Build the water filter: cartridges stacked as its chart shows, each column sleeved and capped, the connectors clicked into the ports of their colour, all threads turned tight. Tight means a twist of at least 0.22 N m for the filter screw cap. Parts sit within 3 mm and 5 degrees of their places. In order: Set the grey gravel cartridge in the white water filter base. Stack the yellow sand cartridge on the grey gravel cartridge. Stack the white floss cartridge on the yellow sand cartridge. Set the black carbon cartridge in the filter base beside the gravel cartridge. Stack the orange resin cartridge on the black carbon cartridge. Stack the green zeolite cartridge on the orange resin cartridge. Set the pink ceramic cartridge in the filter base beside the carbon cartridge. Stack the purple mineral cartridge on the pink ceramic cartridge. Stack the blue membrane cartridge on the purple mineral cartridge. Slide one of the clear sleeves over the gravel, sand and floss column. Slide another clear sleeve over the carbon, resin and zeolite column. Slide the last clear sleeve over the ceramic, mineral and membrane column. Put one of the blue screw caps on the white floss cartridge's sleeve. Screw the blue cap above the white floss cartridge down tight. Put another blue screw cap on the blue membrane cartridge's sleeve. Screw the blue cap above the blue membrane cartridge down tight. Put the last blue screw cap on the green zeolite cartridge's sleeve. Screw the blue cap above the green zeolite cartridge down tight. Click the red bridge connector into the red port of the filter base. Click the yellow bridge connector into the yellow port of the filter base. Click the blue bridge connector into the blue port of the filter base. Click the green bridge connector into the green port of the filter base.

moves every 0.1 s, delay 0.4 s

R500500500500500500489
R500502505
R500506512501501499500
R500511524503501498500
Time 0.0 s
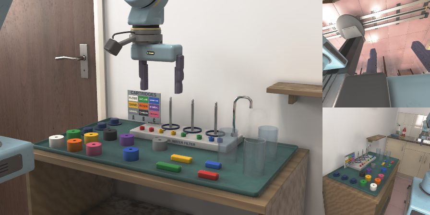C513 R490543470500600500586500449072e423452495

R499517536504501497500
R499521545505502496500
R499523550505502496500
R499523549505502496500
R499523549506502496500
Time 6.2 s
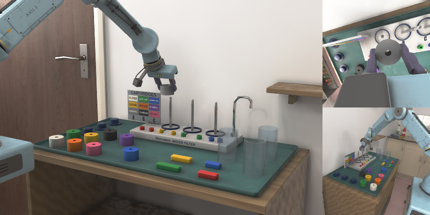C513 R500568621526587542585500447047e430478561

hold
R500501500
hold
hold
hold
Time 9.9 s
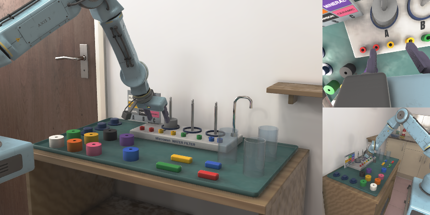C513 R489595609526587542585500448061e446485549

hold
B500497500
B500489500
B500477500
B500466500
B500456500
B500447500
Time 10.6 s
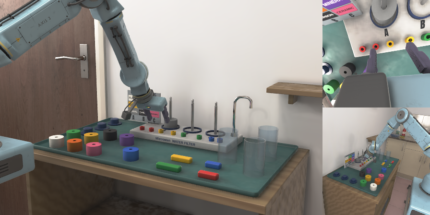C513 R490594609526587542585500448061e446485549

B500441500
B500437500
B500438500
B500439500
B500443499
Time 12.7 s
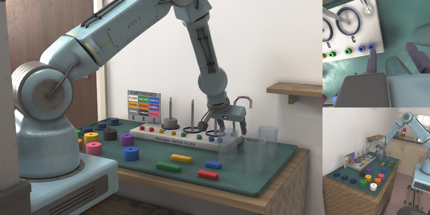C513 R549594574526587542585500448061e506484513

R450501522
R449501522
R450501521e477497520
R450501519
R450500516
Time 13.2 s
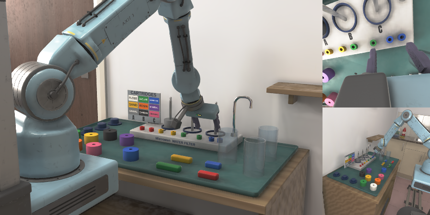C513 R528595583526587542585500448061e497481521

R448500515
R446501512
R447501508e475499514
R445500506e474499513
R446500504
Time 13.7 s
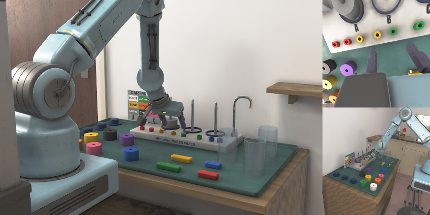C513 R501595594526587542585500448061e484479532

R446501503
R445501502
R446501502
R446501501e468502510
R446501502
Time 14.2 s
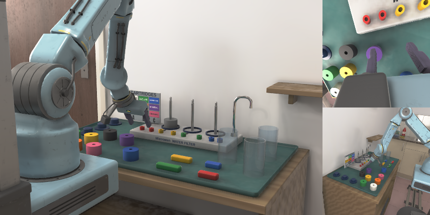C513 R471595598526587542585500448061e468478540

R450501502
R459506505
R474512507
R489513507
R497509505
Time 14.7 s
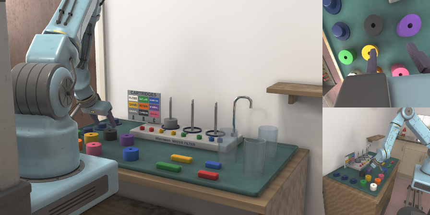C513 R442596599527587542585500448061e449479546

R500505503
R501503501
R500501501
hold
R500500500
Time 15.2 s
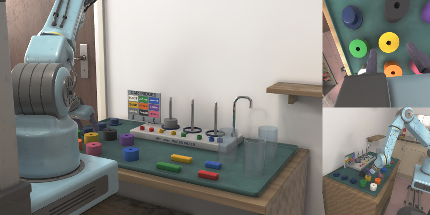C513 R430600602527587542585499448061e440483551

hold
R500501500
R501506501501499500500
R502512502e507511507
R504517505
R505518507500500501500
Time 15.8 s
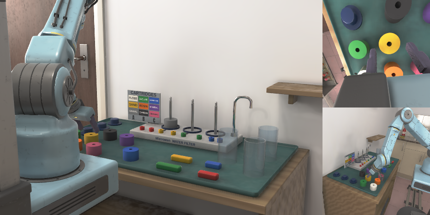C513 R430601602526587542585500448061e440484551

R505513504
R506506500
hold
hold
hold
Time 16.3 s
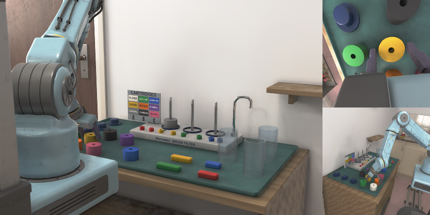C513 R431608604525587543586501448061e443490555

R500500500500500500464
R501500500
hold
hold
hold
hold
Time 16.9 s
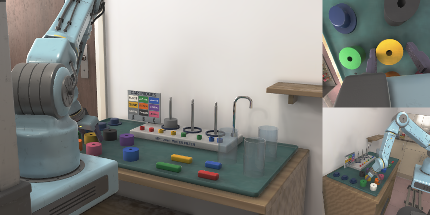C513 R433609604525587543586501448059e444491556

hold
hold
R500492500
R501482500
R506468501
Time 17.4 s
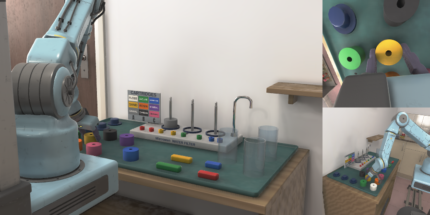C513 R433609604525587543586501448049e444491556

R514459504e506468478
R528460507e515472477
R540469510e521480481
R548474513e525486483
R548478512
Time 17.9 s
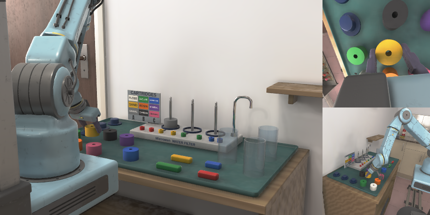C513 R435599605525587543586501448049e444485552

R551479513
R551479513500500499500
R550479513
R549479513
R549479513
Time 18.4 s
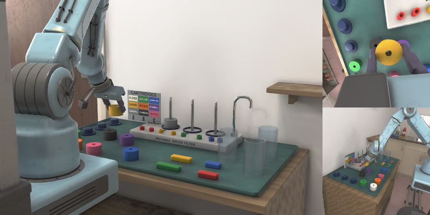C513 R457584610525587543586501448049e455474542

R549479513
R549480514
R544485516501500500500
R532493519
R520501519
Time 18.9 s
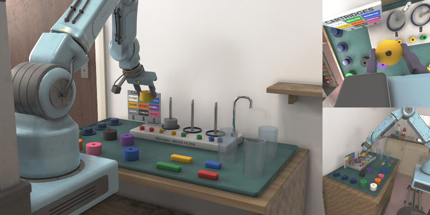C513 R484573617526587543586500448049e471474535

R510505514
R503506506
R500504502
hold
R500501500
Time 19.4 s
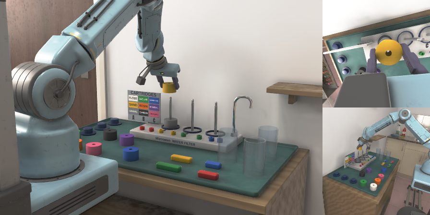C513 R502568627525587543586501448049e486483533

hold
hold
hold
R500505499
R500511498
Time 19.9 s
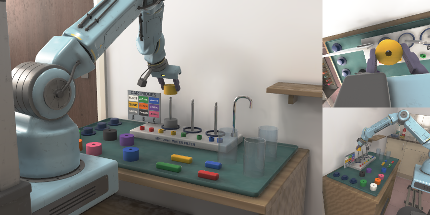C513 R502570627525586543586501448049e487485535

R500518499
R500523500
R499530500
R499536499
R499533499
R499527499
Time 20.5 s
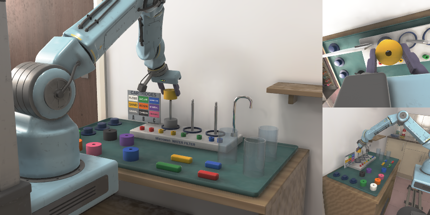C513 R502576627525586543586501448049e487486536

R499518499
R499512499500500500512
R499505499
hold
hold
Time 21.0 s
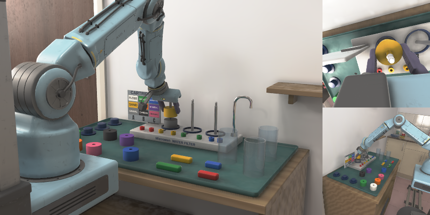C513 R502592627525586544586501449049e486494542

R500500500
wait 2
R495498499
R490495495
R484490484
R480486473
R471486468
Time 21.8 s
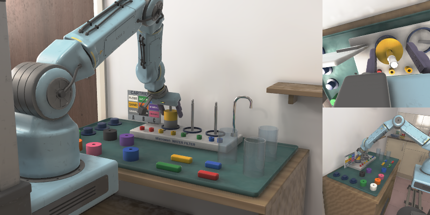C513 R502594627525586544586501449061e485496543

R463490469499500500500
R454497476
R448502482
R446506487
R446506488
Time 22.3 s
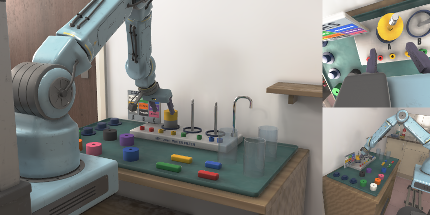C513 R492589617526586544586501449061e476483540

R446506488
R446505488
R446506488
R447506488
R446506488e471502507
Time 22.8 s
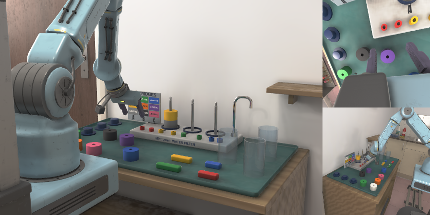C513 R466589607526586543586500449061e460476541

R446505487499500500500
R446505488
R447506488
R447506488
R450506489
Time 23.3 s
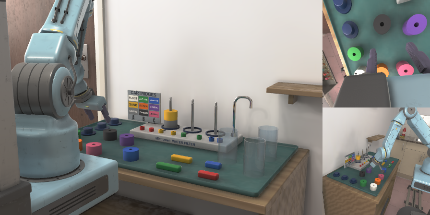C513 R437592600526586543586500449061e444476545

R459510494
R473514499e484515509
R487514502
R497510503
R501506503500500501500
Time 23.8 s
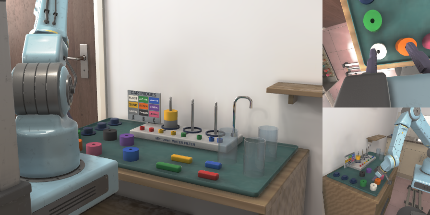C513 R408595594526586543586499449061e425479547

R501503502
hold
R500500500
hold
hold
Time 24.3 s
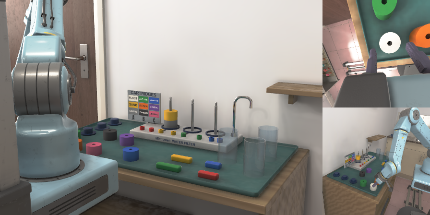C513 R401601594526587543586500448061e420485551

R501506500
R503513501
R505518504
R505517507
R506513504
R506506500
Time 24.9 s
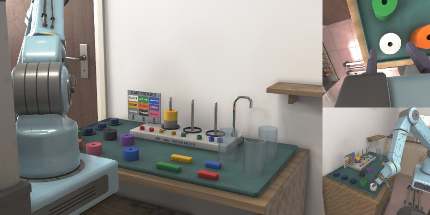C513 R401602595526587543586500449061e420485551

hold
hold
R500500500
R500500500500500499464
hold
